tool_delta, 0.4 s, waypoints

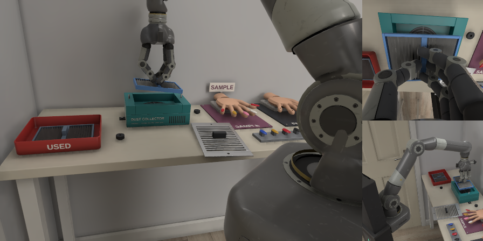R -74 185 869, 1 100 -1, 97 -1 25, 7, tips 0 -14 175, 30 -1 176, 0 17 179, -30 3 176. Base. Camera 347, 2 37 93, 100 -6 0

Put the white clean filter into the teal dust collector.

R516500518500501500493t500506498i500501500m500489496r500501500 B500500500
